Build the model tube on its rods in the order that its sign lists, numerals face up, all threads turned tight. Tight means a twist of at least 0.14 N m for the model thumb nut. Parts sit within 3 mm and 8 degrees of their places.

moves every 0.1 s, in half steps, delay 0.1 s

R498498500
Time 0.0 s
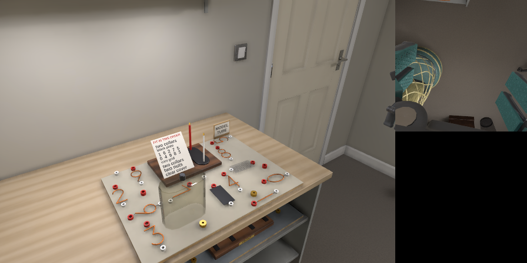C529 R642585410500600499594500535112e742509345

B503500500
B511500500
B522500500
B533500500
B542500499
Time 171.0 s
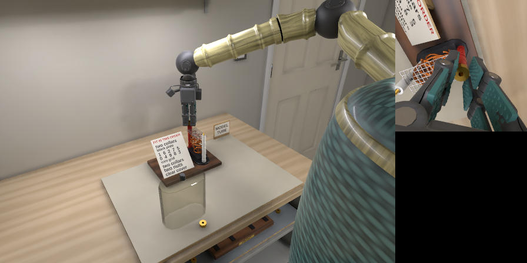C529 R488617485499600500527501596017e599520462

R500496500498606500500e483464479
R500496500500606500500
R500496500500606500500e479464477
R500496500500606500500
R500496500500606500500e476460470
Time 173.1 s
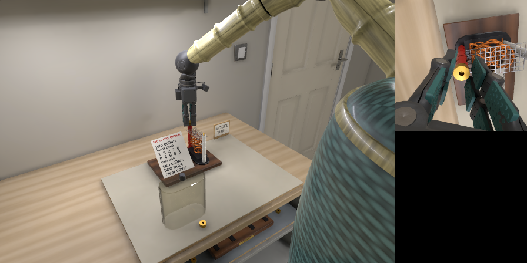C529 R487617485500600500517500401028e578494438

R500504500500416500500
R502502500500398500500e543532545
R502500498500394500500
R500500498500394500500e538538540
R498500498500394500500
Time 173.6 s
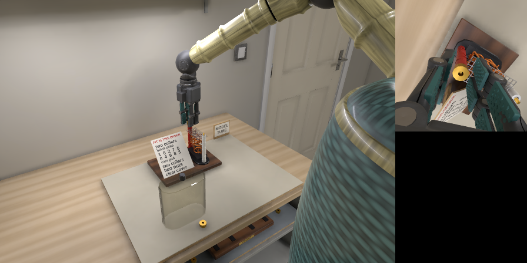C529 R488617485500600500585500447028e588502448

R498500500500394500500e532542538
R500500500500394500500
R502502500500394500500e526540532
R500500500500396500500e524540530
R498500498500394500500e522540527
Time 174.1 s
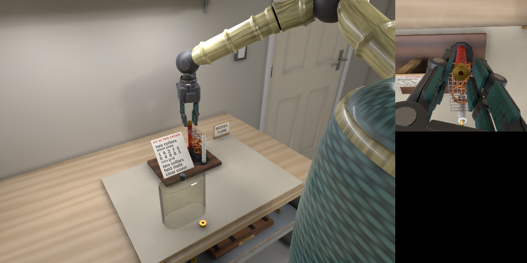C529 R488617485499600499590501543028e596513457

R500502498500394500500
R500502498500394500500e517538521
R498500500500394500500e517540521
R500500500500394500500
R500500500502394500500e513530515
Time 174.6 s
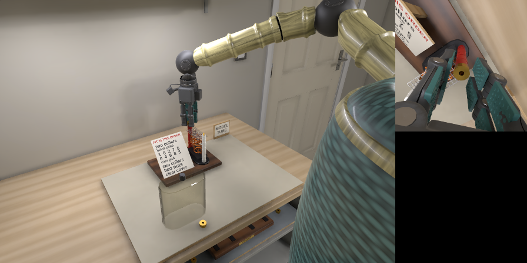C529 R488617485500600499511501599028e600523463

R500500498502394500500e513536517
R500500498500394498500
R500500500500394500500e507530512
R498500500500394500500
R500500500500396500500e507530510
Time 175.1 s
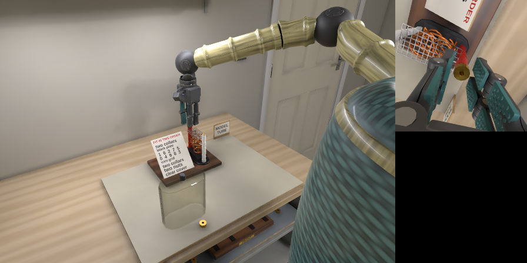C529 R488617485500600499422500562028e603531467

R500498498500398500500
R500502500500398500500e507530510
R498500498500398500500
R498500500500400500500e506522506
R500500500500398500500e506522506
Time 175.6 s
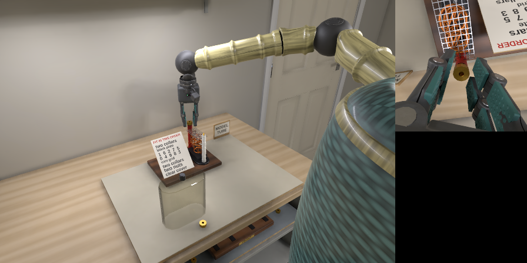C529 R487617485500600499404500471028e605538469

R500500500500422500500
R500500500500464500500
R500500498
hold
hold
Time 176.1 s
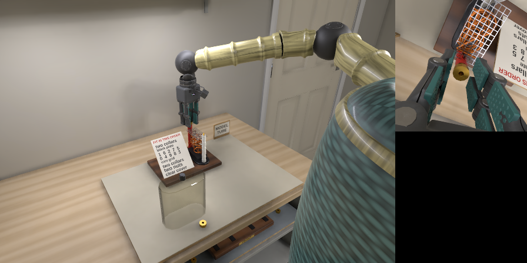C529 R488617485500600499427500432028e605540469

R500500500500508500472e500506502
R500500500500522500500
R500500500500556500500
R500498500502586500500e494480494
R500498500502598500500
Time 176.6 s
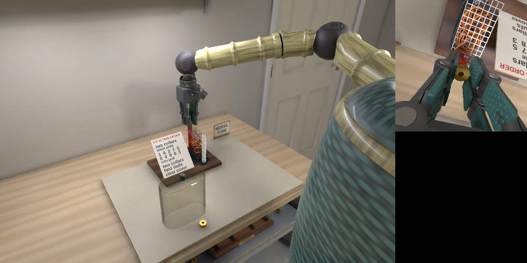C529 R488617485500600499410500457017e605538469

R500498500500602500500e494480494
R500498500500604500500
R500498500500604500500e493474492
R500498500500606500500
R500498500500606500500e491472489
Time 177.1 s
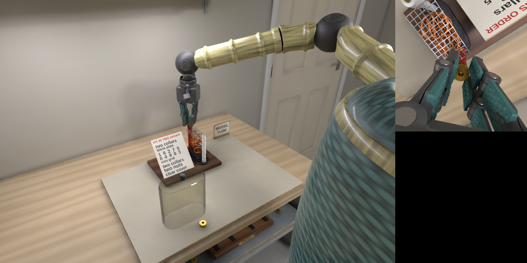C529 R488617485500600499413500550017e603531467

R500498500500608500500
R500498500500606500500e491472487
R500498498500606498500
R500498498500608498500e487468485
R500498498500606500500
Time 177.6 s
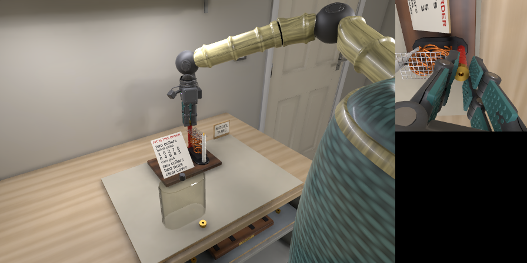C529 R488617485500600499496501600017e600523463

R500496500500606500500e487466483
R500496500500606500500
R500496500500606500500e481462477
R500496498500606500500
R500496498500606500500e478462475
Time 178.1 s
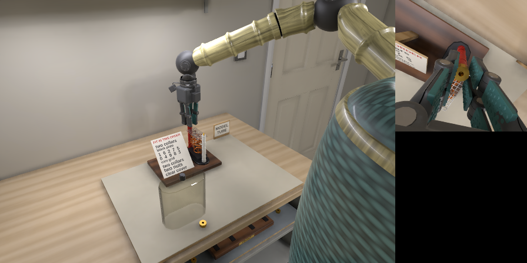C529 R488617485499600499576501565017e597515459

R500496498500606498500
R500496500500608500500e474462470
R500496500500608500500
R500496500500606500500e468462464
R500496500500606500500
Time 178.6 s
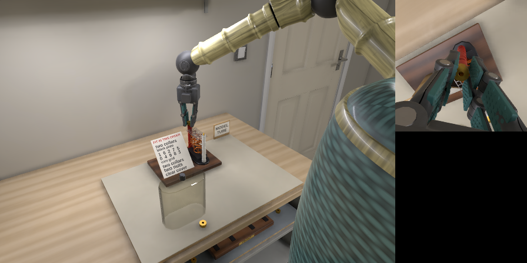C529 R488617485499600499592500460017e588503449

R500494500500606500500e464464460
R500494500500606498500
R500494500500604498500e459466455
R500494500502570498500
R500494500502526500500
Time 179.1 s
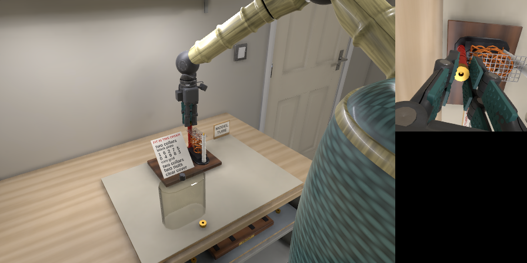C529 R488618485500600499519499402017e578495439

hold
hold
R500494500500492500511
R500494500502476500500
R500498498502442500500e526516526
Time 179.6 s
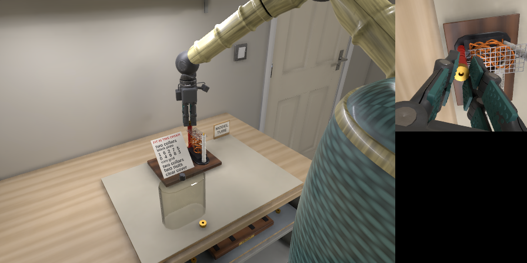C529 R487617485500600499519499402027e579495439

R500502498500410500500
R502504502500396500500e541536545
R500502500500394500500
R500500498500394498500e536540540
R498498498500394500500
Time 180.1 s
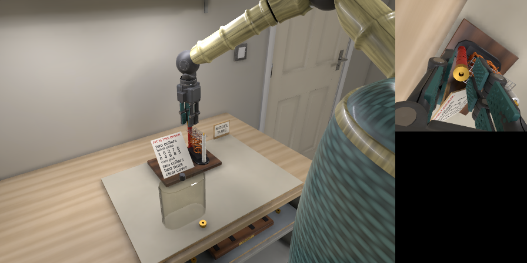C529 R488617485499600500587501451028e589504450

R500502500500392500500e532540536
R500502500500394500500
R500500498500394500500e526540530
R500500498502394500500
R500502500502394500500e522540525
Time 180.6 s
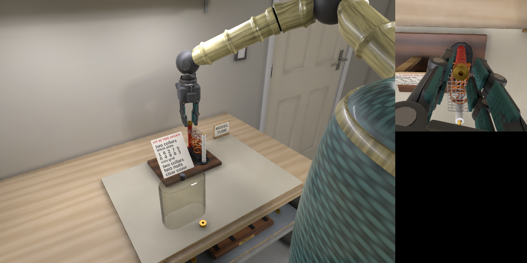C529 R488617485499600499588501548028e597514458

R500500500500394500500
R500502500500394498500e517540521
R498500500500394500500
R498500498500396500500e515534517
R500498498502394500500e515534517
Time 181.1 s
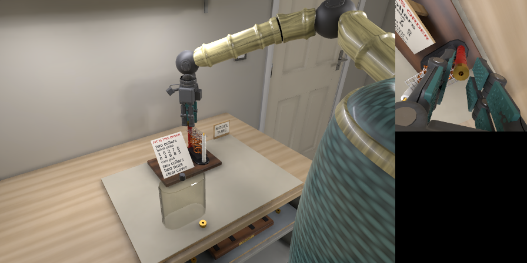C529 R487617485499600499506501600028e601524464

R500500498500394500500
R500502500500394500500e509532513
R500500500502394500500
R500500498500394500500e507532512
R500500498500396500500
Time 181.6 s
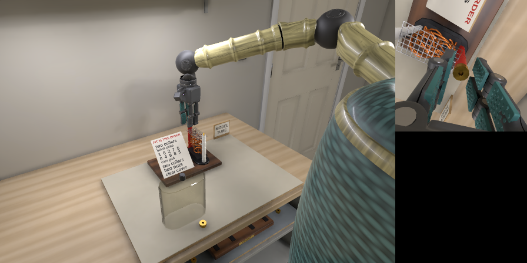C529 R488617485499600499419500558028e604533467

R500502500500398500500e505526508
R498500500502398500500e505526508
R500500500502400500500
R500500498500398500500e504522506
R500500498500400500500
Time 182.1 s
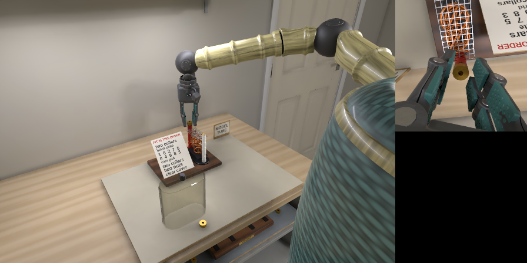C529 R488617485500600499406499466028e605539469

R500500500500430500500e502516504
R500500500500470500500
hold
hold
R500498500500508500472
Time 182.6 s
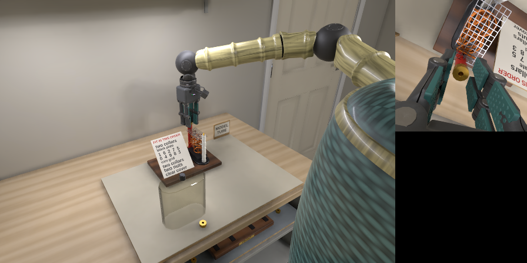C529 R488617485500600499428499431028e606541470

R500498500500524500500
R500500500500556500500e496490498
R500500498500586500500e498484496
R500500498500598500500e496478494
R500500498500602498500e492480494
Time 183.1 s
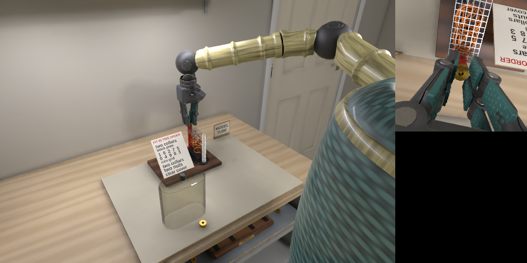C529 R488617485499600499404499473017e605537469

R500500498500602498500
R500500500498600500500e493476492
R500498500498602500500e493478492
R500498500500602500500
R500498498500602498500e491472489
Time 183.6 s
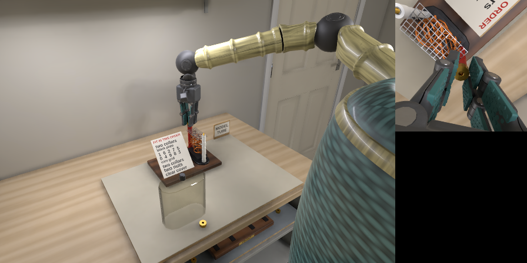C529 R488617485499600499423500564017e603531466

R500498498500606498500
R500498498500606500500e489470487
R500498498500606500500
R500498498498606500500e487468485
R500498498498606500500
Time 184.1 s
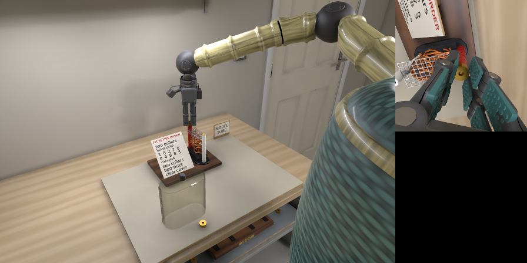C529 R488617485499600499513501599017e600522463

R500498498498606500500e483466481
R500498498500608500500e483466481
R500498498500592498500
R500498498500570500500
R500498498500558500500e489482487
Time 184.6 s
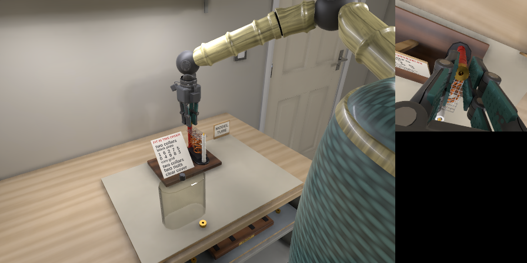C529 R488617485499600499587501549017e596513458

R500496500500552500500
R500496500498552500500
R500496500500552500500
R500496498500552500500e487480485
R500496498500552500500
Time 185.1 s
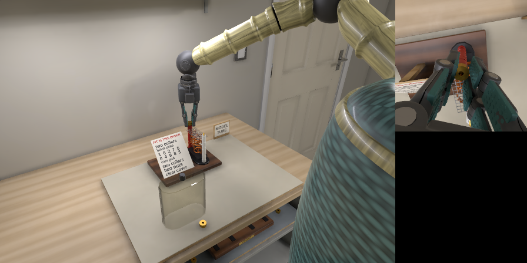C529 R488617485499600499600501501017e593508454

R500496500500544500500
R500496500500530500500e492492494
R500496500500520500500
R500496500500518500500
R500496500500518500500
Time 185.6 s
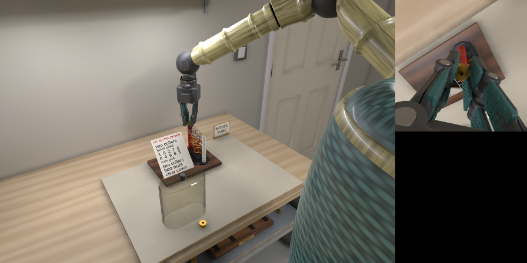C529 R488617485499600499595501470017e591506452

R500496500500518500500
R500496500500520500500
R500496500500520500500
R500496500500518500500
R500500500500494500500
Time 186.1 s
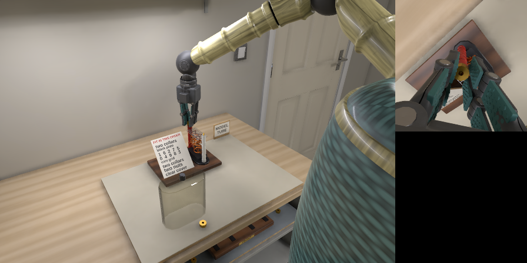C529 R488617485499600499589500455017e589504450

hold
hold
hold
hold
R500500500500500500531
hold
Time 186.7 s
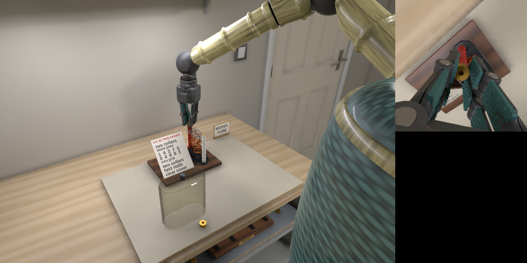C529 R488617485499600499591500458017e589504450

hold
hold
hold
hold
R500492496
R500474494500498500500
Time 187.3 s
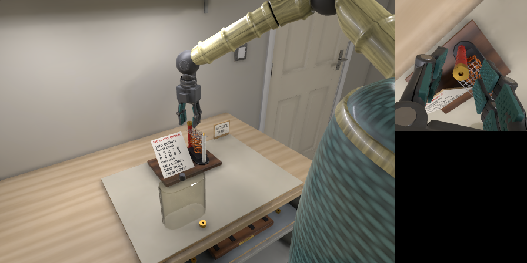C529 R488617485499600499591500458048e589504450

R499460482500494500500e511480491
R499456458500486500500e513474487
R498466430500476498500e511468483
R496482404500468498500e507468480
R495494387500464498500e503472480
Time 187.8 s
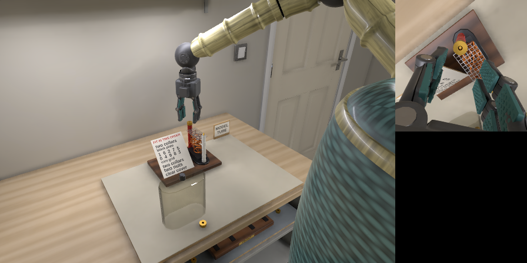C529 R488608473500600499596500471048e592496446

R495498381500462500500e499474480
R495498381498462500500e497476482
R497498382498462500500e493480482
R495500381498462500500e489482481
R495500381498460500500e485486481
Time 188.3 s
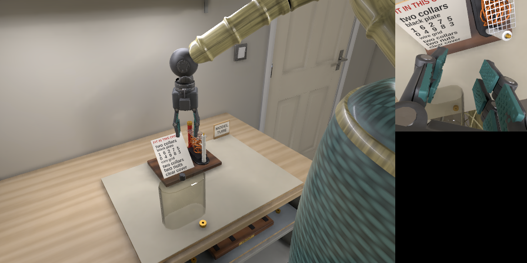C529 R487608441500600500600500507048e591489440

R495498383500460500500e481488481
R495498381500462500500e477490481
R495500387498464500500e473492480
R496504396498466500500e471496482
R497506414498472500500e473498486
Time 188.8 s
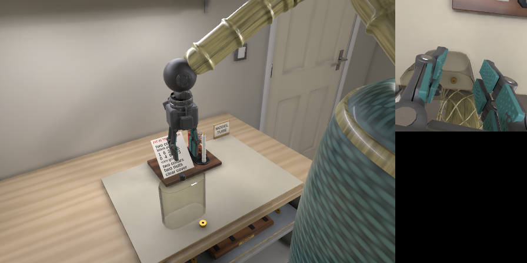C529 R486607410500600500591500542048e584486434

R498506440498480500500e479502491
R498504466498488500500e486504495
R499502486e496504500
R500500498e500502502
Re500502502
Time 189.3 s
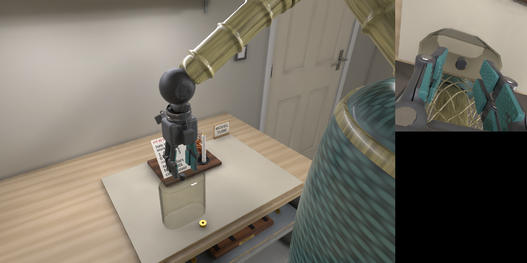C529 R486609398500600499584500554048e581486432

hold
R500506500
R498518500
R498526500
R498526500e486512503
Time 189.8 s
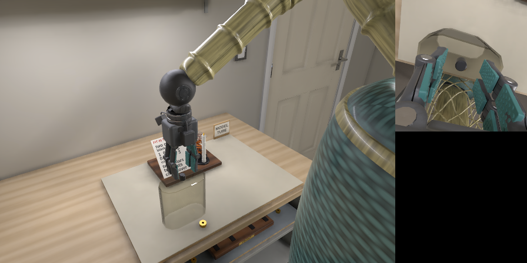C529 R485611398500600499584501554048e579487432

R500524500e488512503
R502520500e490508501
R500512500e492506500
Re496502500
hold
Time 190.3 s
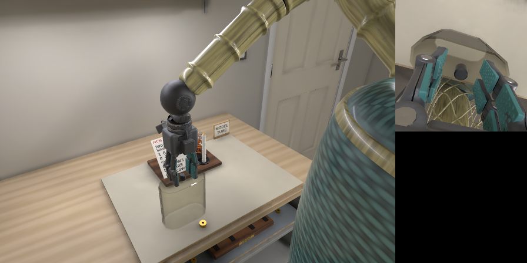C529 R485616398500600499584500554048e577489433

hold
hold
R500500500500500498461
hold
hold
hold
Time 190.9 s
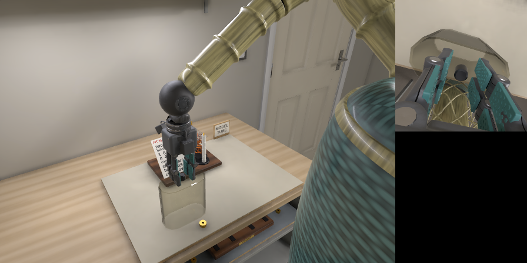C529 R485616398501600499584500554014e577489433

hold
hold
R496492504
R487480511
R473476522e500508506
R454488537502502500500e485522511
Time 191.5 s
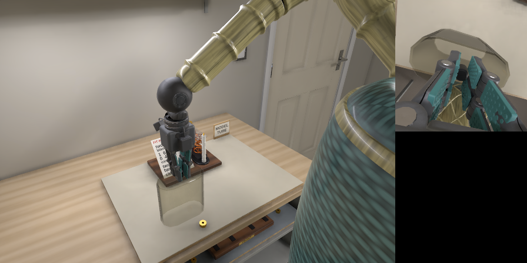C529 R482613401501600499584500554014e577489433

R447504541
R462518528
R483518511
R498508502
hold
